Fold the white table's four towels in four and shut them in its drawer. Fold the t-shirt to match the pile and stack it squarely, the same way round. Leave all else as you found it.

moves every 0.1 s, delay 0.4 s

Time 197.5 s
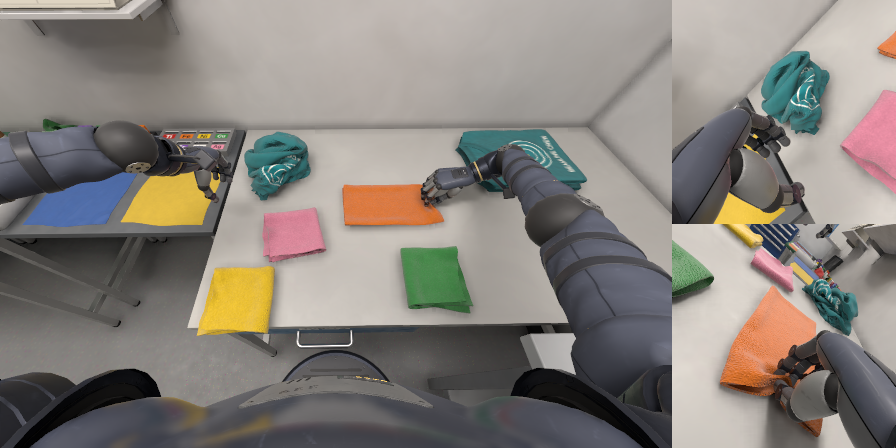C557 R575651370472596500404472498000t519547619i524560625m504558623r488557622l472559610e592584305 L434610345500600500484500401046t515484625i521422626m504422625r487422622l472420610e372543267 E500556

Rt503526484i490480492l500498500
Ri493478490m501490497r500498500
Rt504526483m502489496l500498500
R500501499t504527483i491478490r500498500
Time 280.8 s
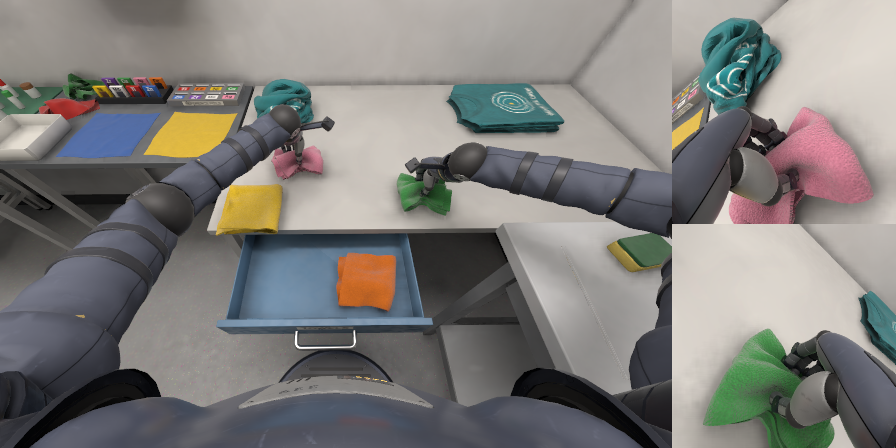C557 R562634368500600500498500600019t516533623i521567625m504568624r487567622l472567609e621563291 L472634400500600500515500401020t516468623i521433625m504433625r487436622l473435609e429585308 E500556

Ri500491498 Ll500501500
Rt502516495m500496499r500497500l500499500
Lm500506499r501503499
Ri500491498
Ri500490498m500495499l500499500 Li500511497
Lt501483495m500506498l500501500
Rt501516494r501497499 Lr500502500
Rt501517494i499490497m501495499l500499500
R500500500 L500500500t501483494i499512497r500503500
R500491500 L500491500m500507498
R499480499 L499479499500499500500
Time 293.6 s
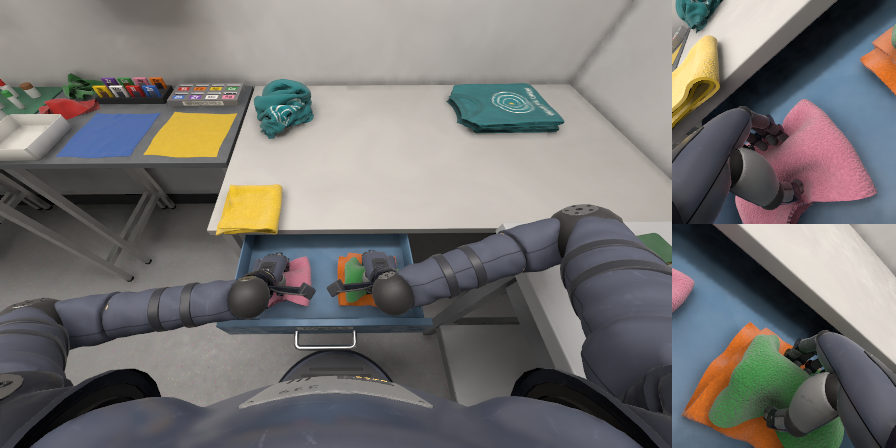C557 R523657310500600500498500600054t515515625i521583626m504585625r487583622l473582610e600585300 L467661308500600500503500400054t515481625i521415627m504410625r487411621l473410609e389602265 E500556

Rt500501500i500499500l500501500
Rt500499500i500501500m500505499r500503500l500503499 Lt500505500i500495500m500496500r500497500l499494498
Rt500499500m500505500
Rm500504500 Lm500496500
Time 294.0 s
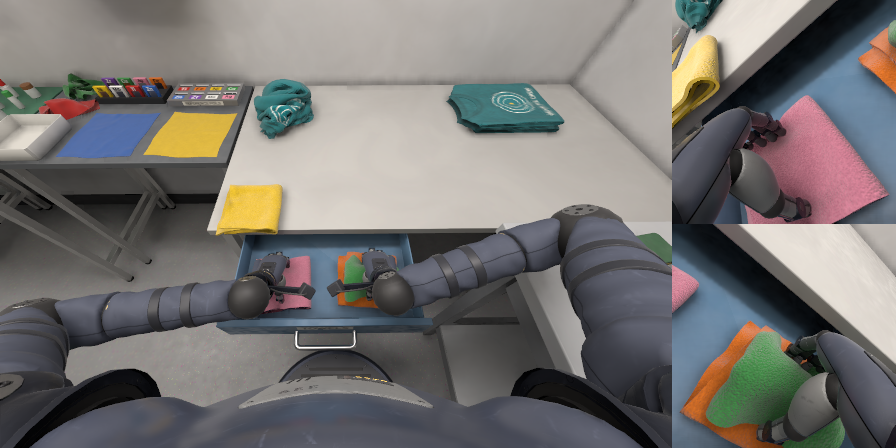C557 R523657310500600500498500600086t515496624i521597625m504596625r487596622l472596606e600585300 L467661308500600500503500400086t515505624i521403625m504403625r487404621l473407608e389602265 E500556

Rm500499500 L500501501t500499500m500499500r500501500l500501500
Rm500497500 Lt500490502i500505501m500502500r500504500l500504502
Lt500482503i500509502m500505500
L500501500t501477503i500512502m500506500l500502501
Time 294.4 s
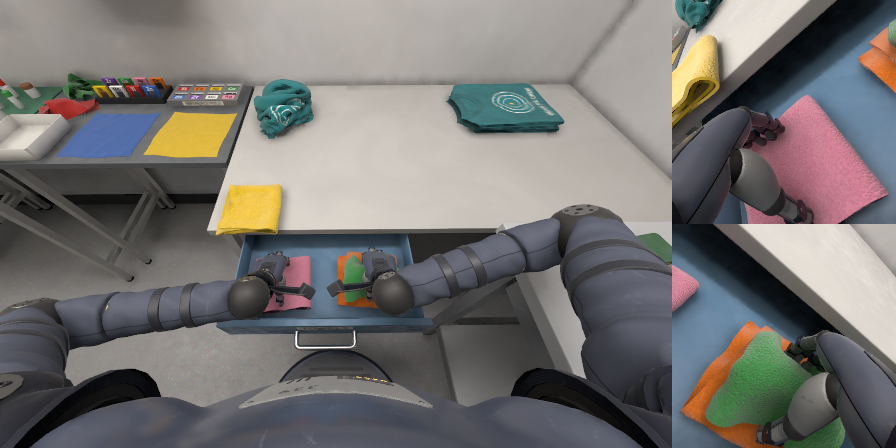C557 R523657310500600500498500600089t515495624i521598625m504600625r487598622l472599605e600585300 L467661308500600500503500400094t515510624i521399625m504402625r487402621l473402606e389602265 E500556

Lt501483501r500502500
Lt500494500i500504500r500502500l500501500
Lt500502499i500500499r500503500l500501500
Lt500506499r500503500l499501500
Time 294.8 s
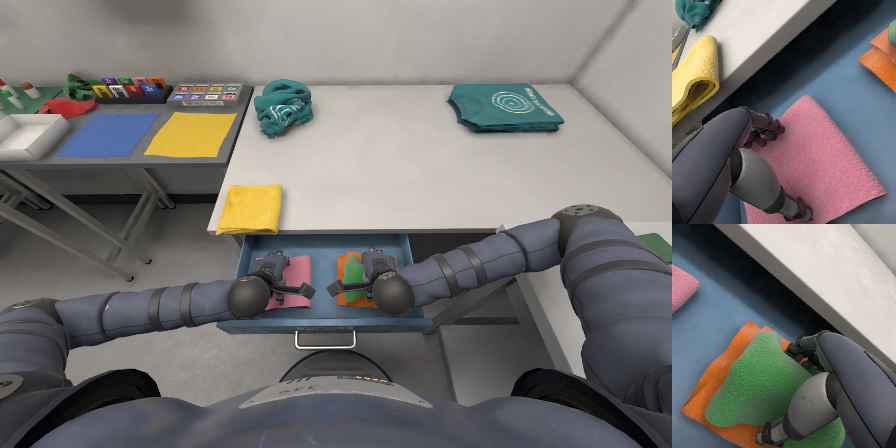C557 R523657310500600500498500600089t515495624i521598625m504599625r487599622l472599605e600585300 L467661308500600500503500400080t515499626i521403626m504404625r487405621l472405607e389602265 E500556

L500501500500500500500t500506499m500501500r500503500l499500500
Lt500505499r500503500l499499500
Lt500504499m500501500r500503500l499499500
hold
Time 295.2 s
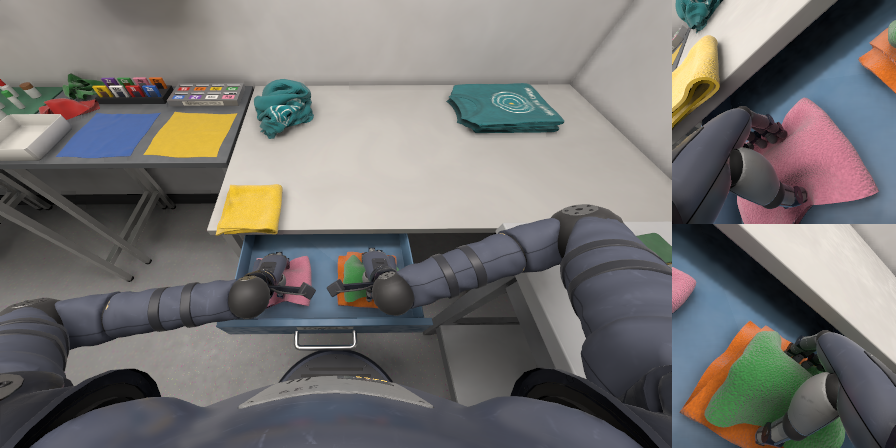C557 R523657310500600500498500600089t515495624i521598625m504599625r487599622l472599605e600585300 L467661308500600500503500400067t515489626i521408627m504407625r487407621l473409608e389602265 E500556

Lm500501500r500502500
R500497500 L500497499t500502500r500502500l500501500
R500491500 L500489499
R500484500e501490504 L501479500m500501500
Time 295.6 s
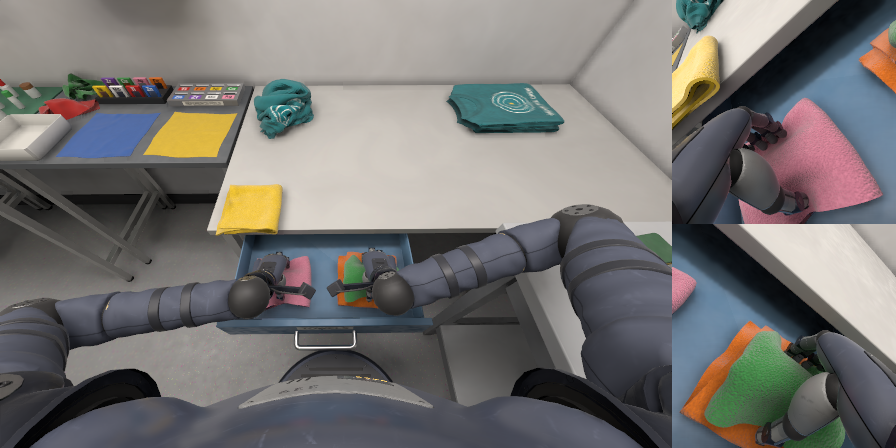C557 R523657310500600500498500600089t515495624i521598625m504599625r487599622l472599605e600585300 L467661308500600500503500400072t515495625i521408626m504408625r487411621l473411609e389602265 E500556

R500478500e502487505 L501470501
R501477500e502488504 L502465501t500507499i500494499m500493500r500490500l500491497
R501480500 L502464501
R501482501 L503464503t500506500r500490500l500492497
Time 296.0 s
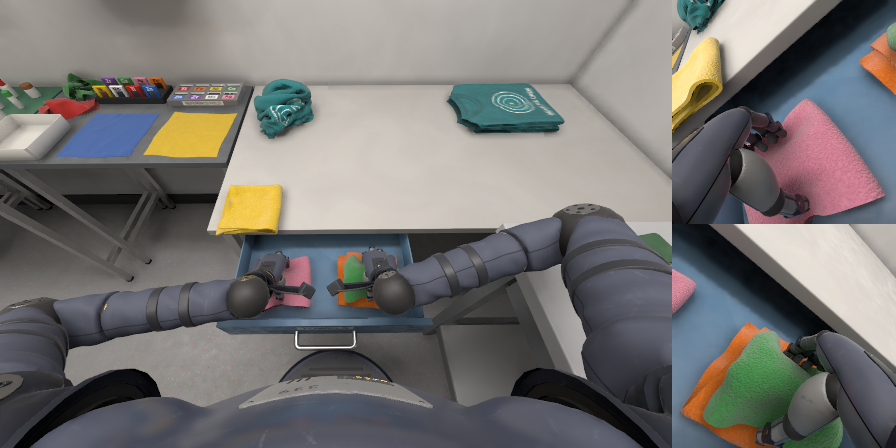C557 R523656310500600500498500600089t515495624i521598625m504599625r487599622l472599605e600585300 L467659308500600500503500400075t515498625i521408626m504408625r487413621l473412609e388602265 E500556

R500484502 L503463507l500496498e503489518
R501485502 L503465510
R502485503 L502468511
R503483504 L500470514
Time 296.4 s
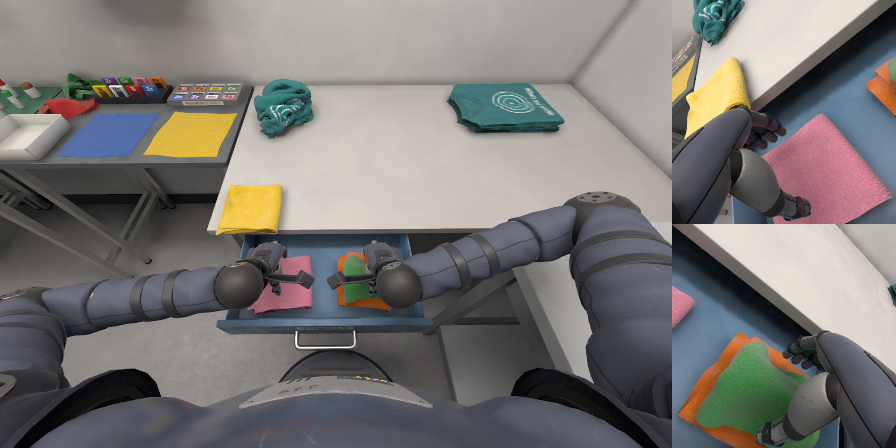C557 R524646310500600500498500600089t515495624i521598625m504599625r487599622l472599605e601579302 L467644308500600500503500400084t515503624i521403625m504403625r487406622l472405607e388598268 E500556

R504482504 L497471519
R506482505e507484500 L493474524
R508483507 L491478528
R508485508 L489483530
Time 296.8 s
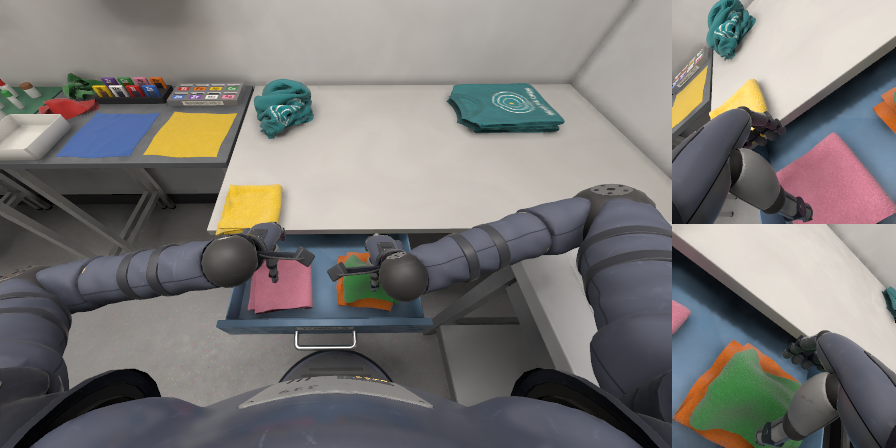C557 R524639311500600500498500600089t515495624i521598625m504599625r487599622l472599605e602576303 L468629312500600500503500400088t515505625i521402625m504402625r487402621l473403606e389594276 E500556

R508487507 L487490529e493486500
R508488506 L485495528e492487498
R507489506 L482497528
R506490507 L479498528
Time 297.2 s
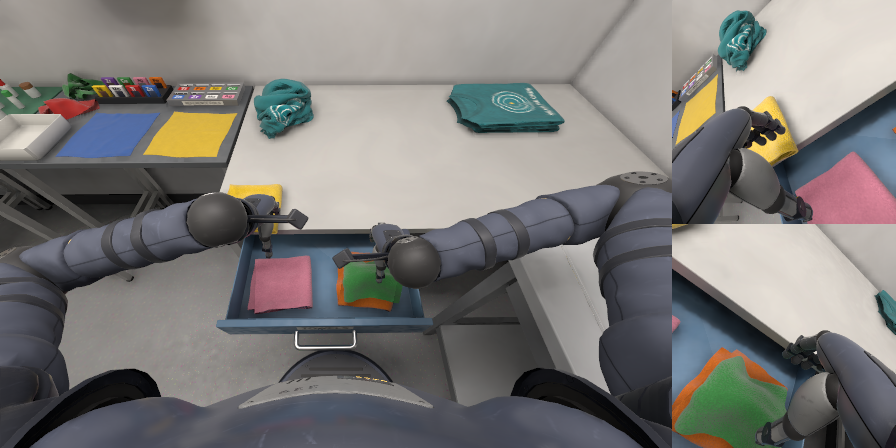C557 R527631313500600500498500600089t515495624i521598625m504599625r487599622l472599605e606569302 L466618322500600500503500400088t515505625i521402625m504402625r487402621l473403606e389588281 E500556

R507491508 L476499528
R506494507 L478499525
R505496505 L483499518
L489500511
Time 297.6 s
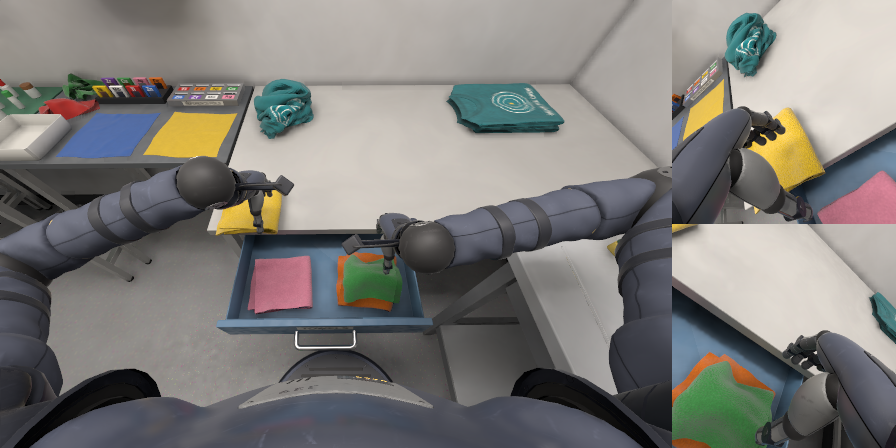C557 R530626316500600500498500600089t515495624i521598625m504599625r487599622l472599605e610565300 L459615335500600499503499400088t515505625i521402625m504402625r487402621l473403606e386583280 E500556

R501499501
hold
R500500500
hold
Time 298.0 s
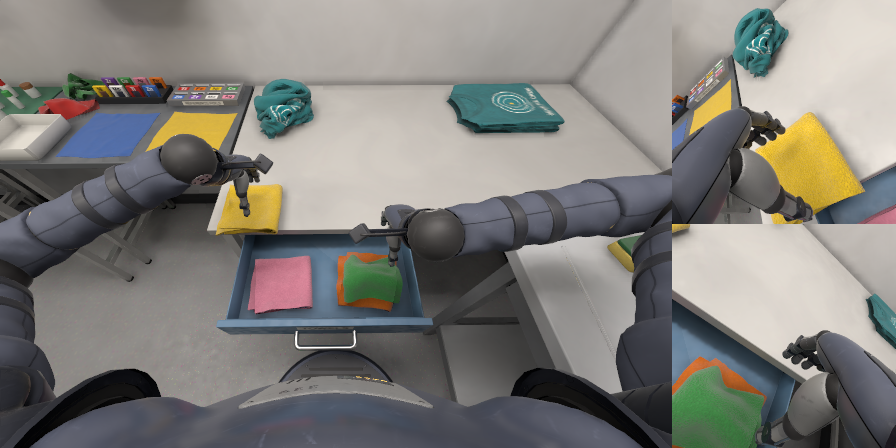C557 R532623319500600500498500600089t515495624i521598625m504599625r487599622l472599605e613563298 L450614345500600499503499400088t515505625i521402625m504402625r487402621l473403606e383580278 E500556

R499501498t500504500i500498500m500499500r500498500l500498501
R498503497t500510501i500494501m500497500
R497506495t500505500i500494500m500495500r500495500l500496502
R495509493t500504500i500495500m500495500r500495500l500496502
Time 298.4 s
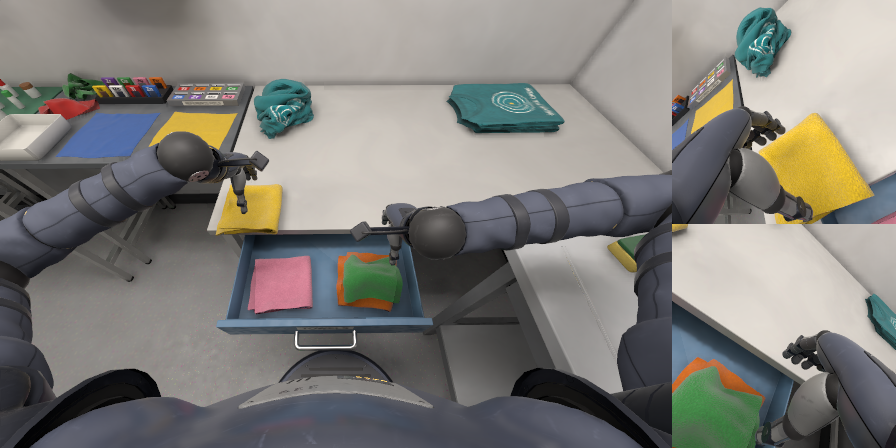C557 R533623320500600500498500600089t515495624i521598625m504599625r487599622l472599605e613562298 L448614346500600500503500400088t515505625i521402625m504402625r487402621l473403606e382580277 E500556

R494510493t500503499i500497499m500495500r500495500l500496502
R494510493t500504500i500495500m500495500r500495500l500496502
R495511494t500505500i500494500m500488500r500489500l500490502
R496511494t500505500i500494500m500494500r500495500l500495501
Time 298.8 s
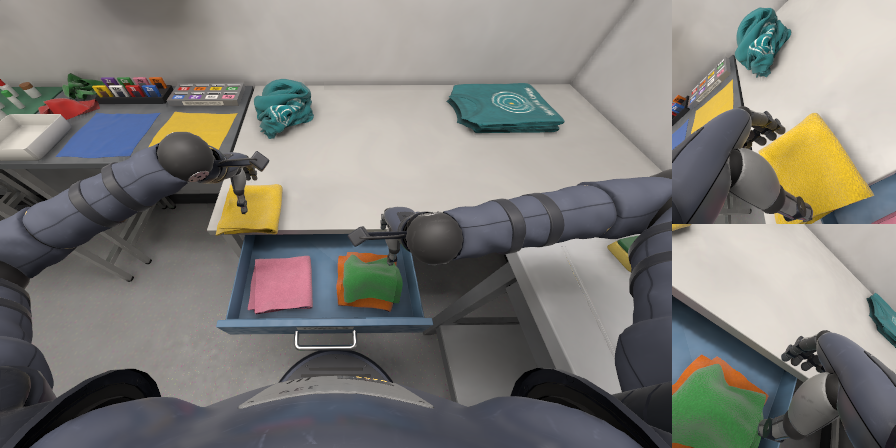C557 R532625318500600500498500600077t515502625i521592626m504595625r487595622l472596607e613564298 L448614346500600500503500400088t515505625i521402625m504402625r487402621l473403606e382580277 E500556

R495511494t500511500i500489500m500489500r500490500l500490500e493506504
R495511494t500510500i500495500m500495500r500495500
R496511494t500511500i500489500m500489500r500488500l500495498
R496511495t500503500i500495500m500495500r500495500
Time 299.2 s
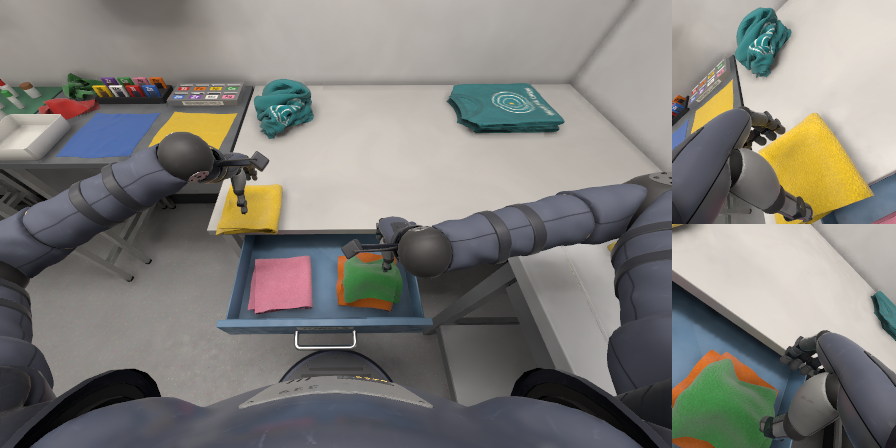C557 R529630315500600500498500600065t515506624i521586625m504586625r487586622l473586610e610568300 L448614346500600500503500400088t515505625i521402625m504402625r487402621l473403606e382580277 E500556

R496512495t500509500i500489500m500489500r500489500l500496500
R496512495t500502500i500499500m500499500r500495500l500493500
R496512496t500509498i500497499m500498499r500495500l500493500
R497512496t500504500i500495500m500495500r500495500l500494500
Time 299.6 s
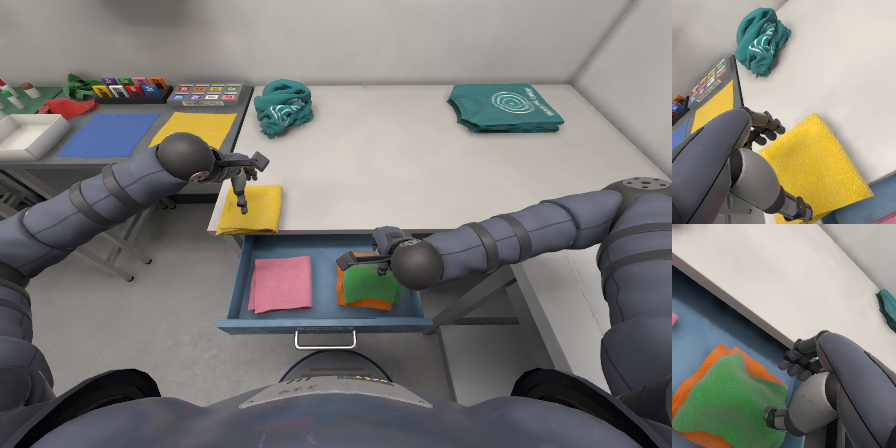C557 R527635312500600500498500600041t515519624i521575625m504575625r487575622l473579609e606572301 L448615346500600500503500400088t515505625i521402625m504402625r487402621l473403606e382580277 E500556

R498511496t500510500i500489500m500489500r500494500l500495500
R498508498t500502500i500499500m500499500r500498500l500497500e496503502 L500499500
R499505499t500500501i500499500m500498500r500496500l500497500
Rt500503500i500497500m500496500r500496500l500495500
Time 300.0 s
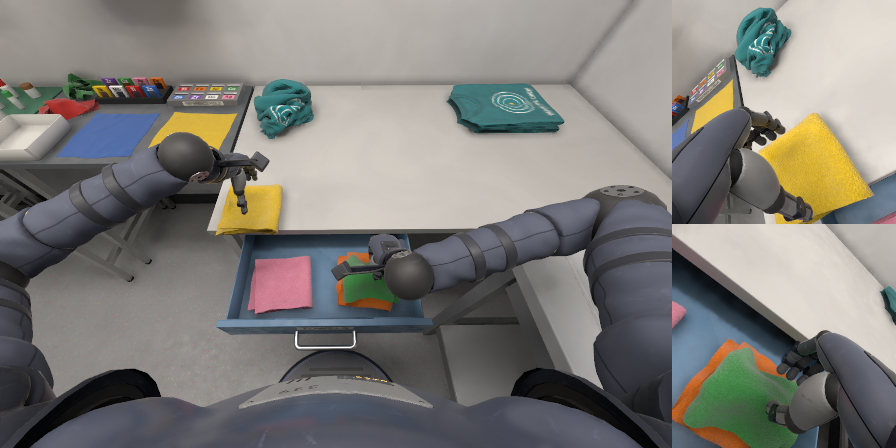C557 R525640310500600500498500600032t515525624i521571625m504572625r487569622l473572609e604576302 L448615346500600500503500400088t515505625i521402625m504402625r487402621l473403606e382580277 E500556

Rt500503500i500496500m500496500
Rt500505500i500495500m500496500 L500500500
Rt500507498i500497499m500499499
R500501500t500502500i500499500m500499500
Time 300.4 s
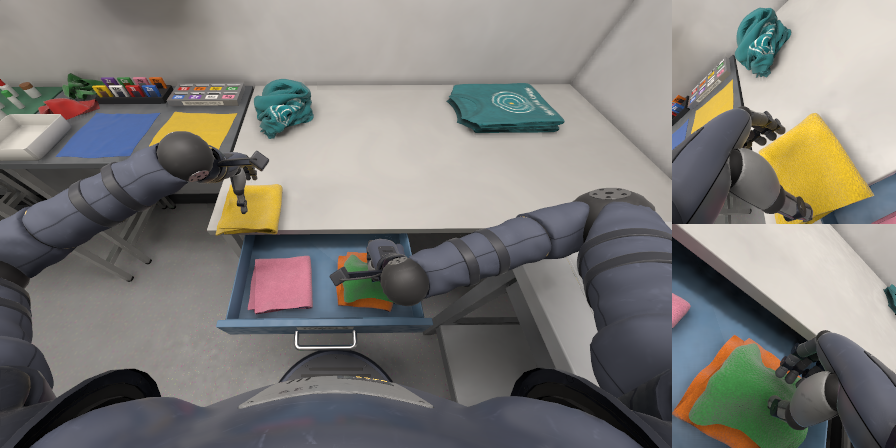C557 R525643310500600500498500600022t515528625i521565625m504565625r487563622l473567609e603578302 L448614346500600500503500400088t515505625i521402625m504402625r487402621l473403606e382580277 E500556

R500503500t501509497i500496499m500497499
R500505499t500501500i501500500m500500501
R500507499t501507498i500496499m500498499
R500508500t499494502i500502501m500501501
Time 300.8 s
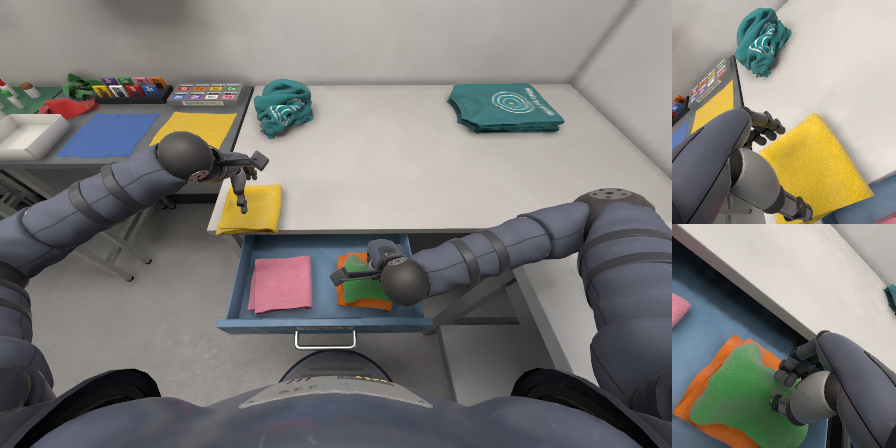C557 R525643310500600500498500600011t515535624i521560625m504561625r487561622l473564609e603578302 L448614346500600500503500400088t515505625i521402625m504402625r487402621l473403606e382580277 E500556

R500508500
R500508500t499494502
R500509500
R500509500
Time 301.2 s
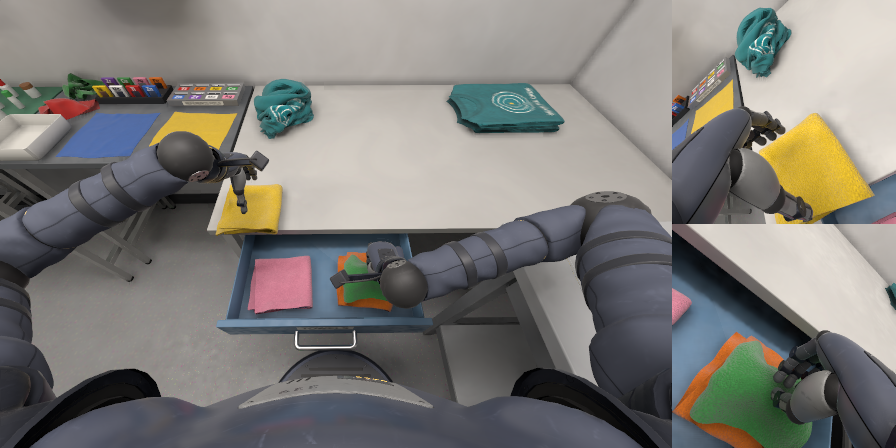C557 R525646309500600500498500600005t516539622i521558624m504560625r487561622l473564609e603579301 L448614346500600500503500400088t515505625i521402625m504402625r487402621l473403606e382580277 E500556

R500508500
R500508500
R500509500
R500509500e498501501
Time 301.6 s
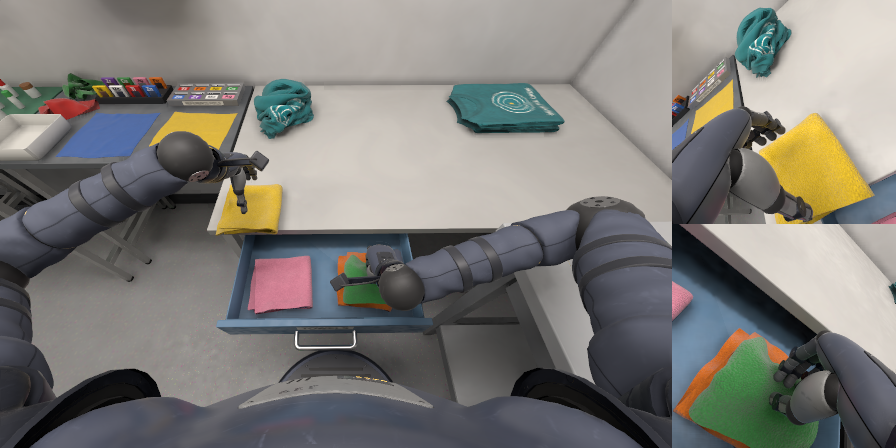C557 R525649309500600500498500600012t515533624i521560625m504561626r487561622l473564609e602581301 L448614346500600500503500400088t515505625i521402625m504402625r487402621l473403606e382580277 E500556

R500509500t500499500
R500508500
R500507500
R500505500
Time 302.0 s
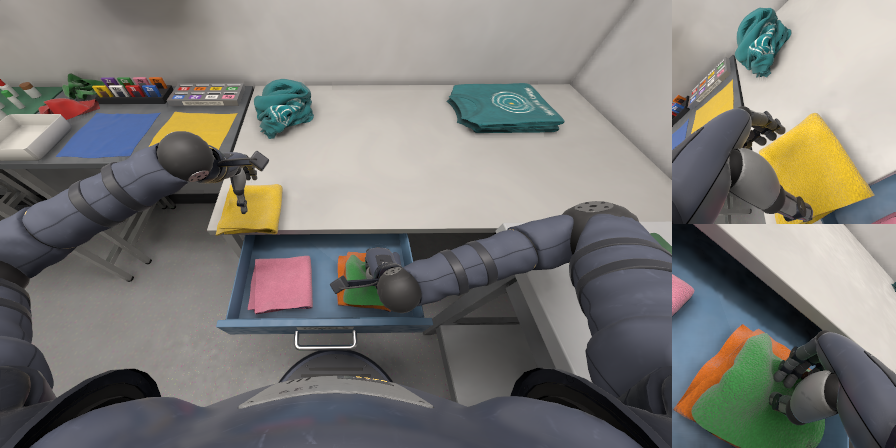C557 R525653309500600500498500600012t515534624i521560625m504561625r487561622l473564609e602583300 L448614346500600500503500400088t515505625i521402625m504402625r487402621l473403606e382580277 E500556

Ri501502500m500501500
hold
hold
hold
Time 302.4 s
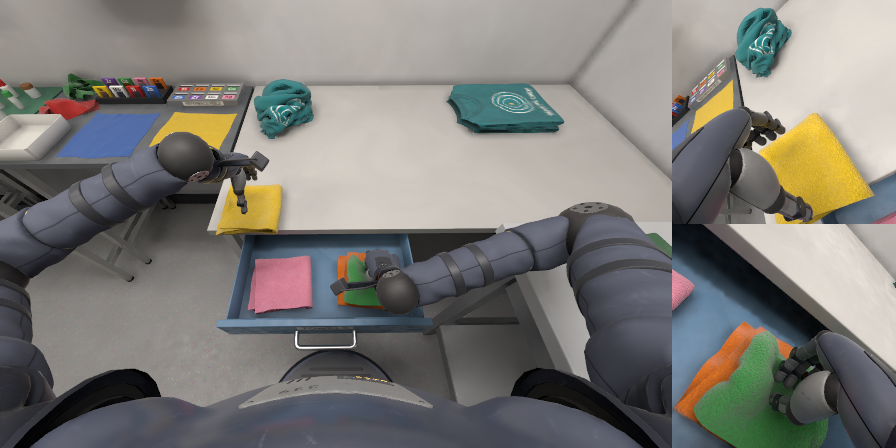C557 R525655310500600501498499600011t515533624i521560625m504560625r487561622l473564609e601584300 L448614346500600500503500400088t515505625i521402625m504402625r487402621l473403606e382580277 E500556

R500505499i500502501r500501500
R500507499t500495500i500506501m499505501r501505500l500503500
R500508500t500494500m499506501r501506500
R500508500t500492500i500508501m499507501r500507500l500504500
R500507501t500489501i500510501m500509501r500508500l500504500
Rt500487501i500512501m500511501r500508500l500504500
Rt500484501i500515501m500513501r500510500l500506500
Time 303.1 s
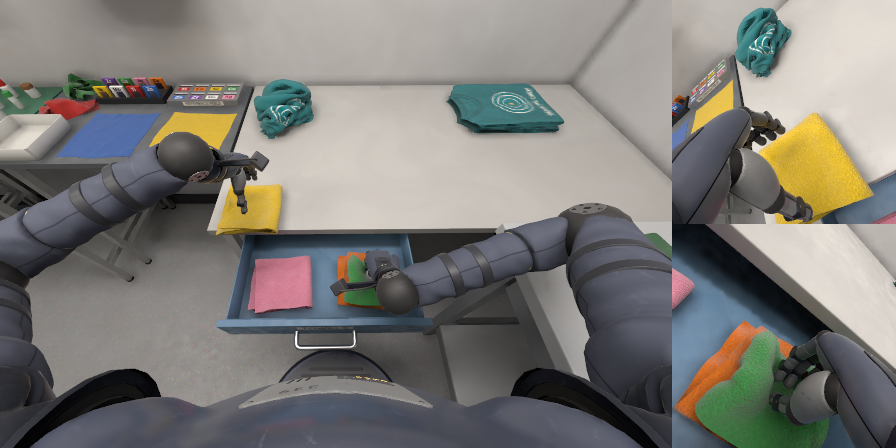C557 R525656310500600501498499600012t515533624i521560625m504561625r488561621l473564609e601584300 L448614346500600500503500400088t515505625i521402625m504402625r487402621l473403606e382580277 E500556

R501506502t501484501i501516501m500513501
Rt501480502i501519501m500515502r499510500l500506500
R501505501t501480502i501517501m501513502
Rt501481501i501512500m501510501
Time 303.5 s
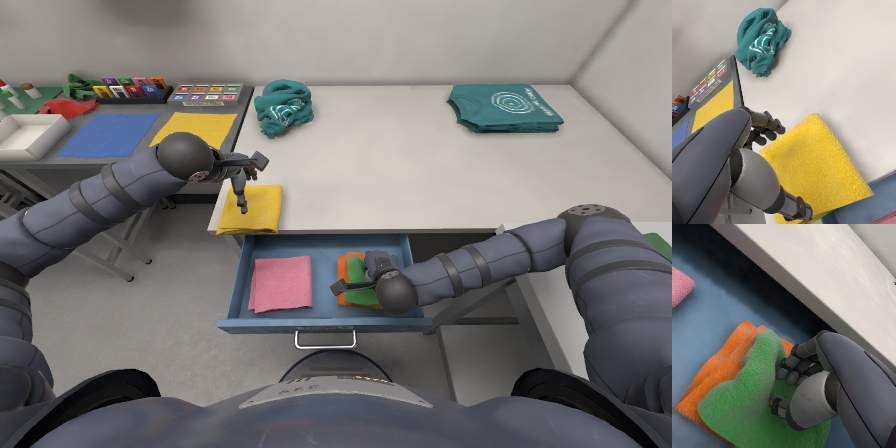C557 R525657310500600501498499600020t515530623i521564624m504565624r488569621l473569609e601585300 L448614347500600500503500400088t515505625i521402625m504402625r487402621l473403606e382580278 E500556

Rt501478500i500511500m500509501r500506501l500504500
R501505499t501480500i500507500r500504501
Rt500486501i500509500m500508500r500502501l500502500
R500504499t499497501i500496500m500497500r500499500l500505500
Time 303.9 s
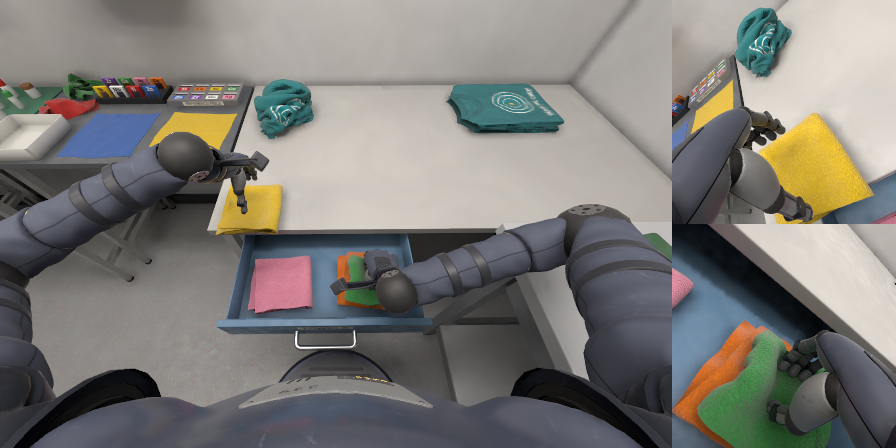C557 R525657311500600501498499600040t515523623i521578625m504578625r488579621l473576609e601584300 L448614346500600500503500400088t515505625i521402625m504402625r487402621l473403606e382580277 E500556

Rt500506500i500494500m500497499r500497500l500503500
Rt500515499i500489500m500493499
R501503500t501517499i500491500r500498500
Rt501511499i500495500r500500501l500501500
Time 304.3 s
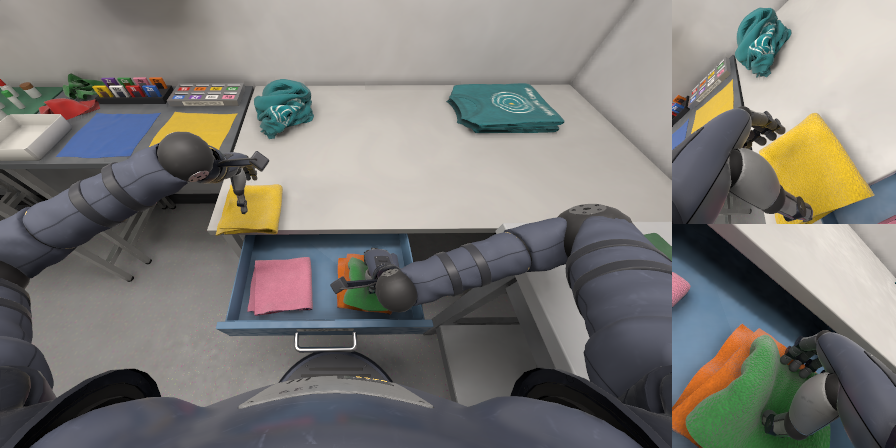C557 R525657311500600500498500600063t516510624i521588625m504587626r488583622l472579609e601584300 L448614346500600500503500400088t515505625i521402625m504402625r487402621l473403606e382580277 E500556

R501503502t500498500i500502500m500501500r500503500l500504500
Rt500488501i500508500m500506501r500507500l500506500
R501503502t500491501i500504500m500502501r500503500l500502500
R501503501t500484501i500510500m500508501r500508500l500507499
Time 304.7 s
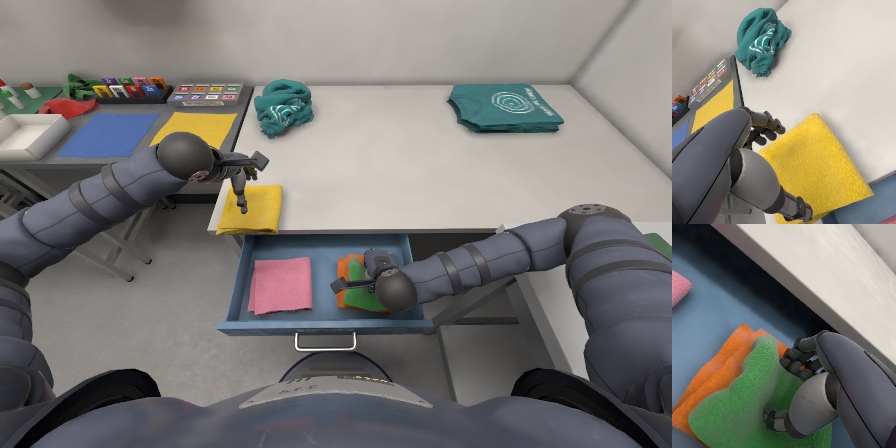C557 R525658311500600500498500600049t515517624i521580625m504582624r488581622l472582609e601584300 L448614347500600500503500400088t515505625i521402625m504402625r487402621l473403606e382580277 E500556

R501503500t500484500i500509500
Rt500483499i500509500m500505500
R500503499t500486499i500501500
Rt500490499i500498500
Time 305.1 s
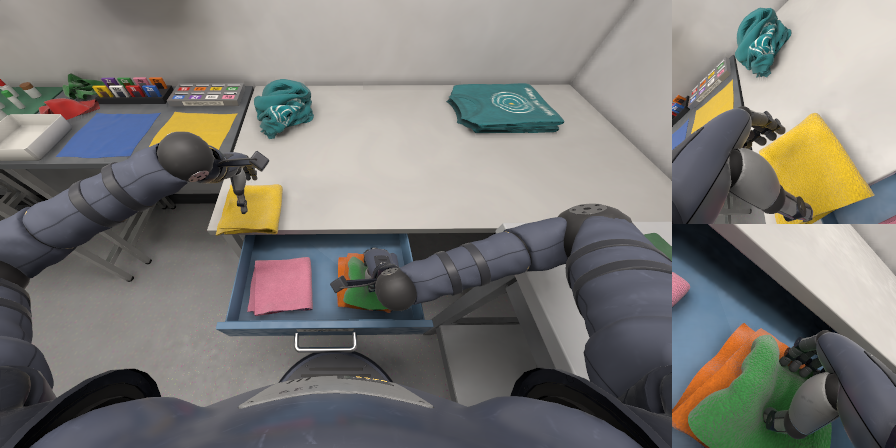C557 R525658312500600500498500600057t515514624i521585625m504586625r488586622l472587609e601584300 L448614346500600500503500400088t515505625i521402625m504402625r487402621l473403606e382580277 E500556

Rt500503500m500499500r500496500l500497501
Rt501515501i500495501m500497500
Rt500502500i500499500m500499500r500499500l500501500
Rt501509501i500495500m500497500r500496500l500498500
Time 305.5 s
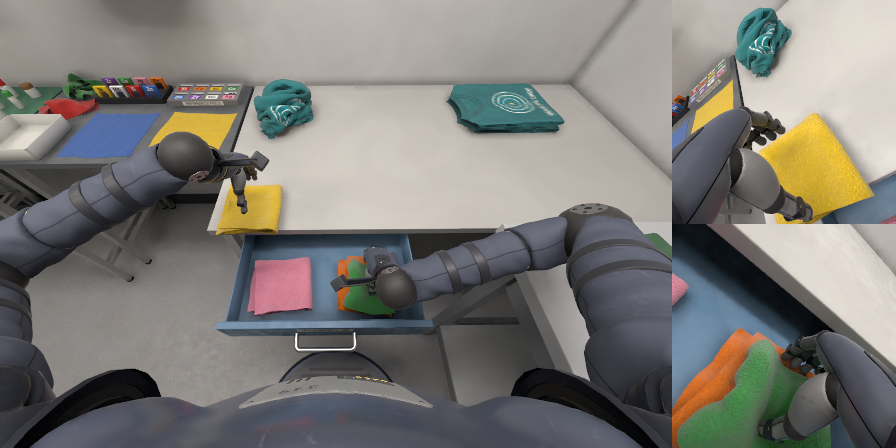C557 R525658312500600500498500600077t515500624i521594625m504591626r487591622l472592608e601584300 L448614346500600500503500400088t515505625i521402625m504402625r487402621l473403606e382580277 E500556

Rt501511501i500494500m500497500r500496500l499499500
Rt501508501i500497500m500499500r500498500l499500500
R501502501t500501500i500504500m500504500r500506500l500505498
R501502502t500492500i500512500m500511500r500513500l500510496
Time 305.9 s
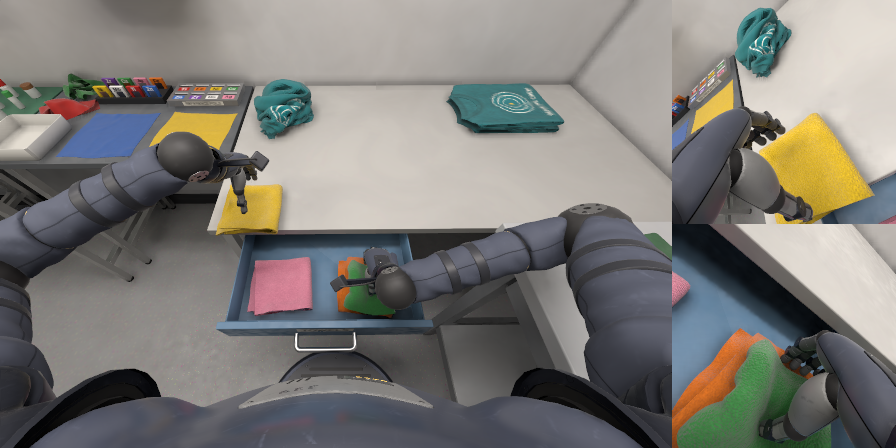C557 R525658312500600499498501600072t515502625i521589626m504589626r488588622l473588609e601584300 L448614346500600500503500400088t515505625i521402625m504402625r487402621l473403606e382580277 E500556

Rt500491500i500511500l500509497
Rt500491499
Rt500490498i500505499m500504499r500505500l500504498
R501503499t501489498i500504500m500504500r500504500l500503499
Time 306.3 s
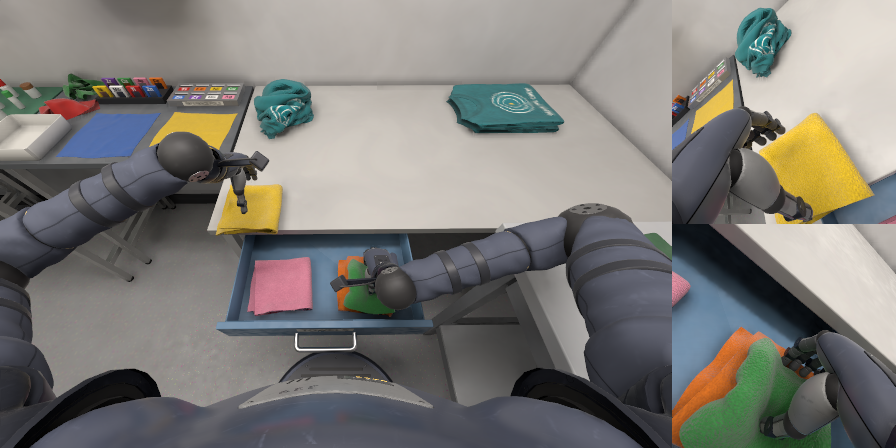C557 R525658312500600499498501600068t515505625i521586626m504588626r487587622l472589609e601584300 L448614346500600500503500400088t515505625i521402625m504402625r487402621l473403606e382580277 E500556

R501503500t501490498
Rt501493498l500501500
Rt501496499
Rt501498500
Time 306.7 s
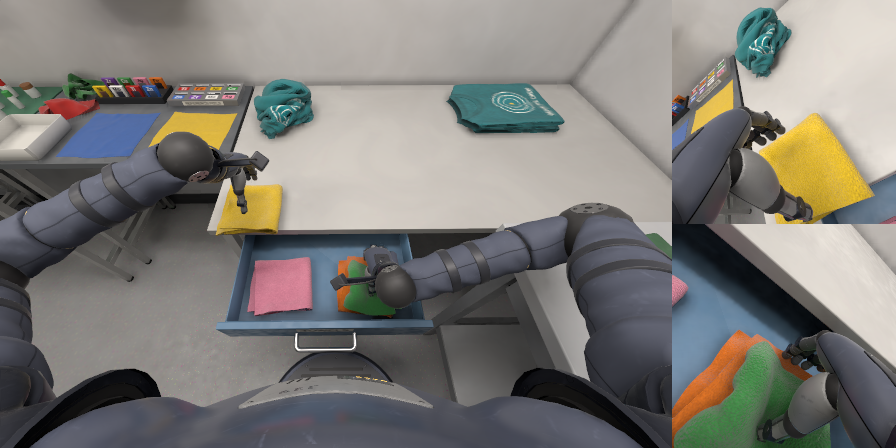C557 R525657312500600500498500600086t514497625i521598626m504598625r487598622l472598605e601584300 L448614346500600500503500400088t515505625i521402625m504402625r487402621l473403606e382580277 E500556

Rt501500500
hold
Rt500502501
R500500499t500503501
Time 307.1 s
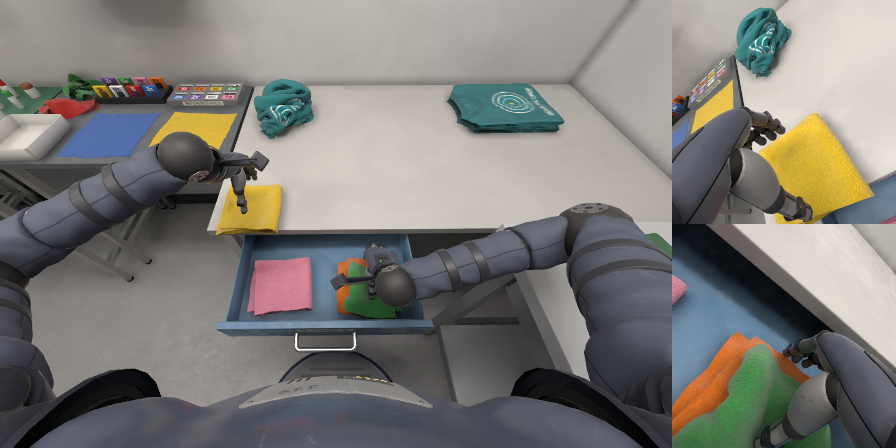C557 R525658313500600500498500600096t515488623i521601626m504601626r487601622l472600605e601584300 L448614346500600500503500400088t515505625i521402625m504402625r487402621l473403606e382580277 E500556

R500492499
R500482500t500504501e502490504
R501470502e503482506
R502462503t500503501
R505459503
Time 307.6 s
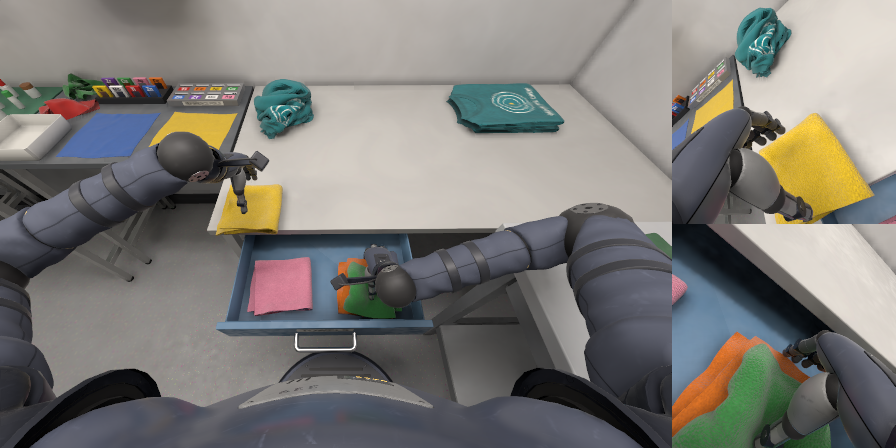C557 R525658313500600500498500600096t515489623i521601626m504601626r487601622l472600605e601584300 L448614346500600500503500400088t515505625i521402625m504402625r487402621l473403606e382580277 E500556

R508459504
R512461507t500499500e516471497
R514466511t500499500
R513475512
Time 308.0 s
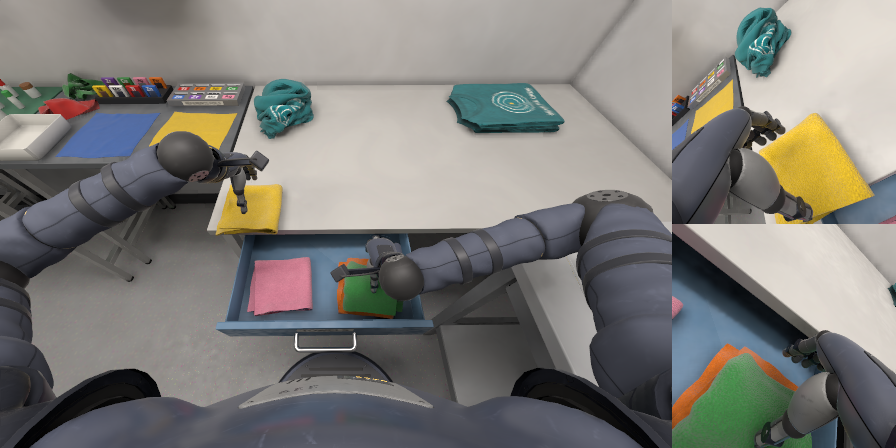C557 R525646313500600500498500600094t515492624i521601626m504601626r487601622l472600605e603577302 L448614346500600500503500400088t515505625i521402625m504402625r487402621l473403606e382580277 E500556

R510484510
R506491506
hold
hold
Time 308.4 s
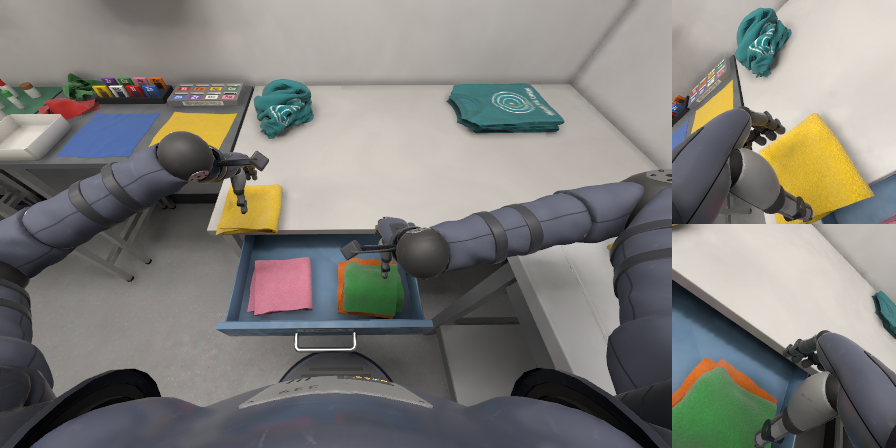C557 R530629316500600500498500600094t515492624i521601626m504601626r487601622l472600605e610566300 L448614346500600500503500400088t515505625i521402625m504402625r487402621l473403606e382580277 E500556

R499501500
L500500499501500500500i500501500l499499500
L499500495503500500500t500496501i500503501m500502500
L498501490506500500500t500498500i500502500r500502500l500501500
